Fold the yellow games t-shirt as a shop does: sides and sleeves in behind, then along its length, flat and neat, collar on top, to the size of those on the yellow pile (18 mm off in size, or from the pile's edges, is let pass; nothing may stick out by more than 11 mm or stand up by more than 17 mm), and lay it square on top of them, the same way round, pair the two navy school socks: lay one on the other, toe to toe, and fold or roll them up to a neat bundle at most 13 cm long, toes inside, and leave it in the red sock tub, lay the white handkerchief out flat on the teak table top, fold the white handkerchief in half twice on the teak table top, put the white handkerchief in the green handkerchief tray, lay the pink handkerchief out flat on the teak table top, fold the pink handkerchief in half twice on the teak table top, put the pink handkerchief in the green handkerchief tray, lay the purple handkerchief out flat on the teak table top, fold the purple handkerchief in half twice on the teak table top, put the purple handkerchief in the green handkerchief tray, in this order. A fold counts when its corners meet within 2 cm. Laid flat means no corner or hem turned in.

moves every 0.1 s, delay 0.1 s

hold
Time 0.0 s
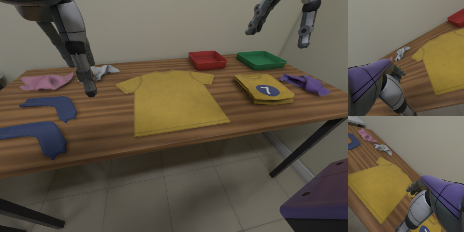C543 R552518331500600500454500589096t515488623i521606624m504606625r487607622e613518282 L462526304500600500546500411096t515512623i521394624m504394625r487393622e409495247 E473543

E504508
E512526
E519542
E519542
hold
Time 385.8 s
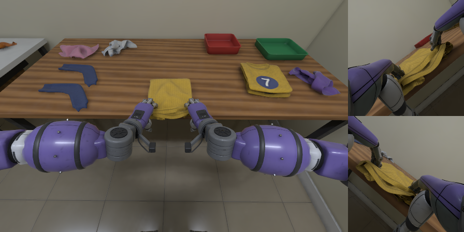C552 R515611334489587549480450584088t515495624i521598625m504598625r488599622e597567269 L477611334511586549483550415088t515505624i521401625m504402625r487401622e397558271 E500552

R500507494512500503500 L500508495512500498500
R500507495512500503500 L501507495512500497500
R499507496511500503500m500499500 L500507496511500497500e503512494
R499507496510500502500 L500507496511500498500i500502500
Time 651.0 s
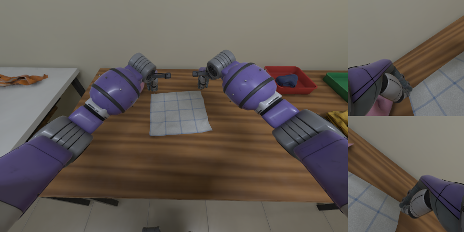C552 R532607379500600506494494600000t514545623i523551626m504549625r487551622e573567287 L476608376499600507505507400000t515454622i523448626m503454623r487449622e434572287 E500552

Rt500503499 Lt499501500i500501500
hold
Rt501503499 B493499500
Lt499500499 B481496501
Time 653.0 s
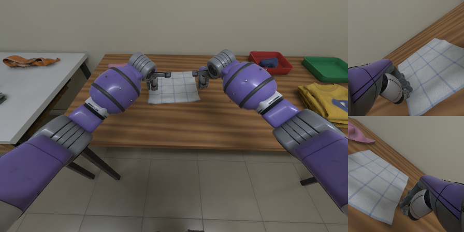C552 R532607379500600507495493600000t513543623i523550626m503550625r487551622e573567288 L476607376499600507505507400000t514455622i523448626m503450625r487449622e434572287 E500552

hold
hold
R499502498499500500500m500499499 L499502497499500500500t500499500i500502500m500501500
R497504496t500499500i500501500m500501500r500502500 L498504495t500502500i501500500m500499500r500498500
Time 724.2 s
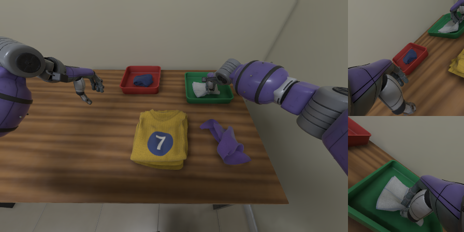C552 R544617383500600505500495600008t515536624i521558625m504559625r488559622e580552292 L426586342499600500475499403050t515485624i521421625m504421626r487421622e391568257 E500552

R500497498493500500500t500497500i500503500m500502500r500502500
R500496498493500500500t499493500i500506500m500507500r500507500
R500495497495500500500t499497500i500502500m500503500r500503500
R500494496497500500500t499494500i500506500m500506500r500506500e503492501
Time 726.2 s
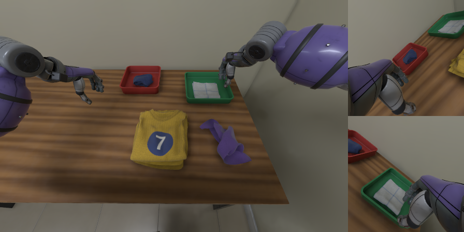C552 R551586364500600500491500600035t515522624i521572625m504572625r487572622e601537281 L426586342500600500475500403050t515485624i521421625m504421626r487421622e391568257 E500552

R505486490500498500500
R503491494
hold
hold
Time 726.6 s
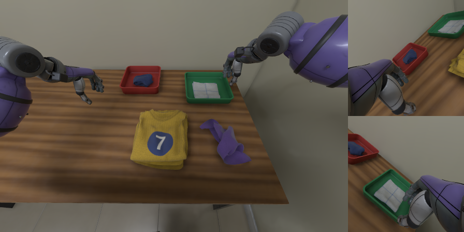C552 R553581360500600500488500599035t515522624i521572625m504572625r487573622e604534278 L426586342500600500475499403050t515485624i521421625m504421626r487421622e391568257 E500552

hold
hold
B500502500
B500504500
B500505500
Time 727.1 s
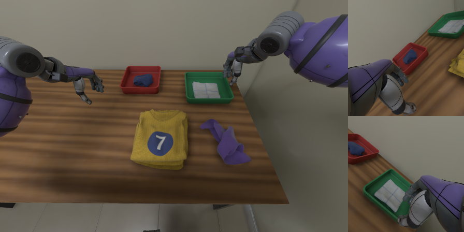C552 R553581360500600500488500599035t515522624i521572625m504572625r487573622e604534278 L425586342499600500475499403050t515485624i521421625m504421626r487421622e391568257 E500552

B500507500
B500508500
B500510500
B500512500
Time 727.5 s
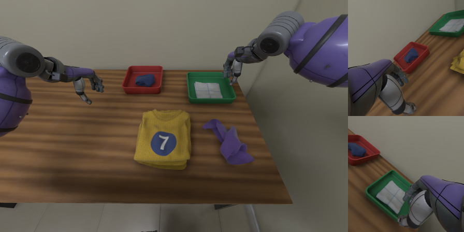C552 R553581360500600500488500599035t515522624i521572625m504572625r487573622e605534278 L426586342499600500475499403050t515485624i521421625m504421626r487421622e392568257 E500552

B500514500
B500515500
B500517500
B500519500
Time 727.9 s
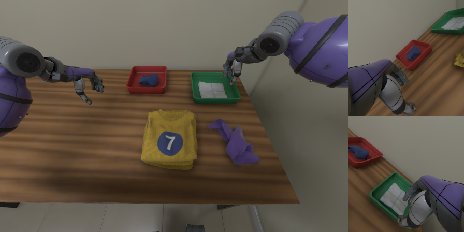C552 R553581360500600500488500599035t515522624i521572625m504572625r487573622e605534278 L426586342499600500475499403050t515485624i521421625m504421626r487421622e392568257 E500552

B500520500
B500521500
B499523501
B499525501
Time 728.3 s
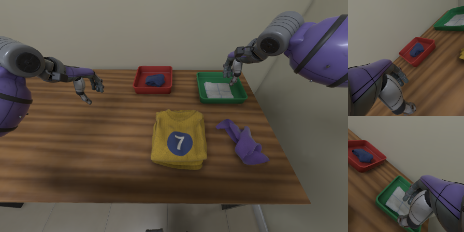C552 R553581360500600500488500599035t515522624i521572625m504572625r487573622e606534278 L426586342499600500475499403050t515485624i521421625m504421626r487421622e392568257 E500552

B500526500
B500527500
B500528500
B500529500
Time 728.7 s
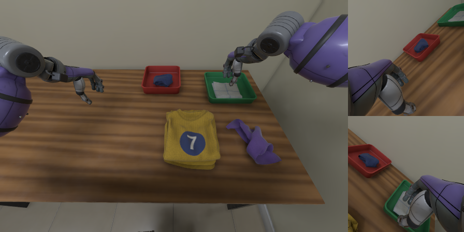C552 R553581360500600500488500599035t515522624i521572625m504572625r487573622e606534277 L426586342500600500475499403050t515485624i521421625m504421626r487421622e393568257 E500552

B500532500
B500532500
B500533500
B500534500
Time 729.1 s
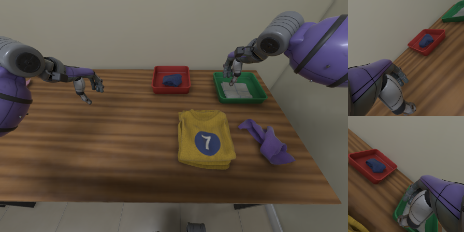C552 R553581360500600500488500599035t515522624i521572625m504572625r487573622e606534278 L426586342500600500475499403050t515485624i521421625m504421626r487421622e393568257 E500552

B500536500
B499537501
B499537501
B500537500
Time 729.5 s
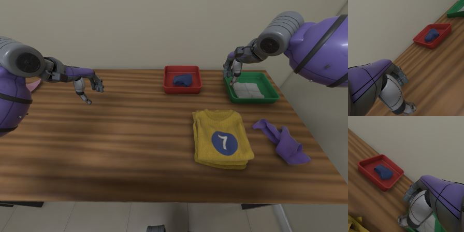C552 R553581360500600500488500599035t515522624i521572625m504572625r487573622e607534278 L426586342500600500475499403050t515485624i521421625m504421626r487421622e394568257 E500552

B500538500
B500539500
B500539500
B500540500
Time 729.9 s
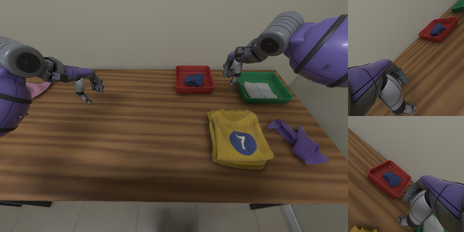C552 R553581360500600500488500599035t515522624i521572625m504572625r487573622e607534278 L426586342499600500475499403050t515485624i521421625m504421626r487421622e393568257 E500552

B500541500
B499542500
B499541501
B500542501
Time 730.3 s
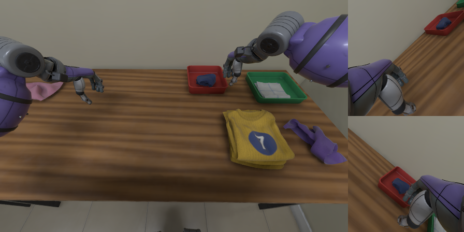C552 R553581360500600500488500599035t515522624i521572625m504572625r487573622e607534278 L426586342500600500475499403050t515485624i521421625m504421626r487421622e394568257 E500552

B500542500
B500541500
B500542500
B500541500
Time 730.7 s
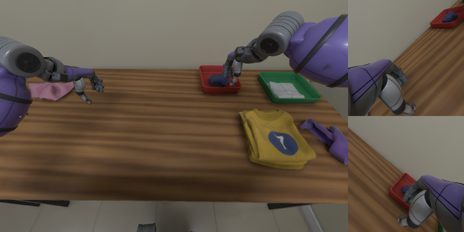C552 R553581360500600500488500599035t515522624i521572625m504572625r487573622e607534278 L426586342499600500475499403050t515485624i521421625m504421626r487421622e394568257 E500552

B499542500
B499542501
B500541501
B500540500
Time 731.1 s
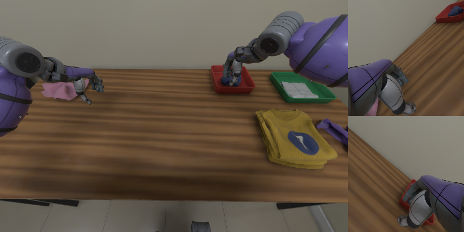C552 R553581360500600500488500599035t515522624i521572625m504572625r487573622e607534278 L426586342500600500475499403050t515485624i521421625m504421626r487421622e394568257 E500552

B500540500
B500540500
B500539500
B500538500
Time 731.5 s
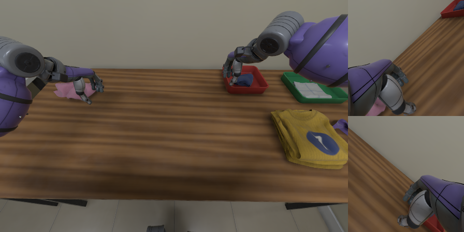C552 R553581360500600500488500599035t515522624i521572625m504572625r487573622e607534278 L426586342500600500475499403050t515485624i521421625m504421626r487421622e394568257 E500552

B500538500
B499538500
B499536501
B500534501
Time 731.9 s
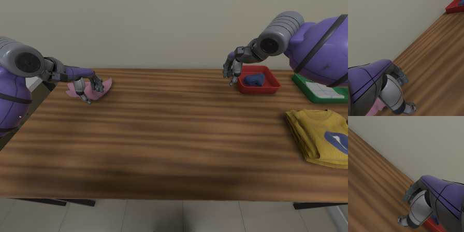C552 R553581360500600500488500599035t515522624i521572625m504572625r487573622e607534278 L426586342500600500475499403050t515485624i521421625m504421626r487421622e394568257 E500552

B500533500
B500533500
B500532500
B500532500
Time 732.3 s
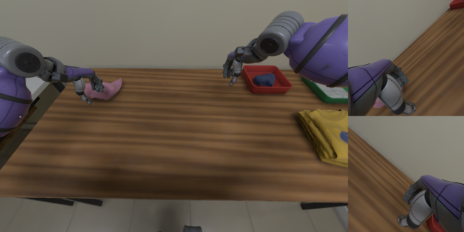C552 R553581360500600500488500599035t515522624i521572625m504572625r487573622e606534278 L426586342499600500475499403050t515485624i521421625m504421626r487421622e393568257 E500552

B500530500
B500528500
B500526500
B499525500
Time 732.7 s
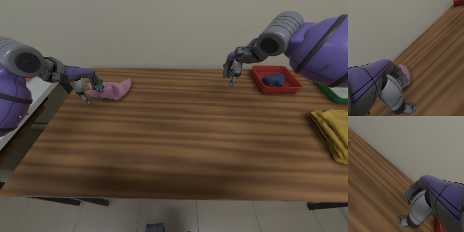C552 R553581360500600500488500599035t515522624i521572625m504572625r487573622e606534278 L426586342500600500475499403050t515485624i521421625m504421626r487421622e393568257 E500552

B499524501
B500523500
B500521500
B500520500
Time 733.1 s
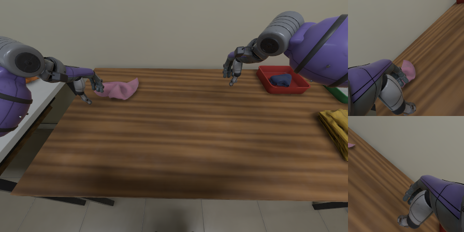C552 R553581360500600500488500599035t515522624i521572625m504572625r487573622e606534278 L426586342500600500475500403050t515485624i521421625m504421626r487421622e393568257 E500552

B500518500
B500516500
B500515500
B500514500
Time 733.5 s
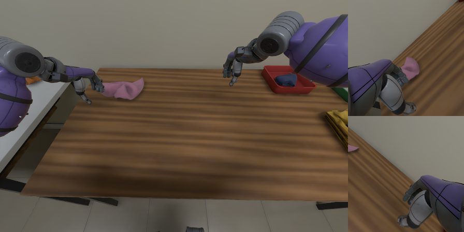C552 R553581360500600500488500599035t515522624i521572625m504572625r487573622e605534278 L426586342500600500475499403050t515485624i521421625m504421626r487421622e392568257 E500552

B500512500
B500510500
B500508500
B500506500
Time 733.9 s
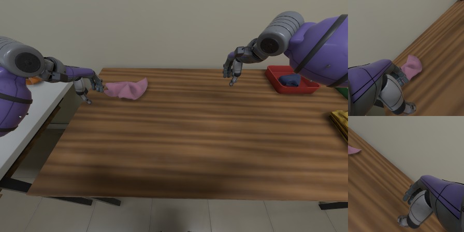C552 R553581360500600500488500599035t515522624i521572625m504572625r487573622e605534278 L426586342500600500475499403050t515485624i521421625m504421626r487421622e392568257 E500552

B500504500
B500503500
hold
hold
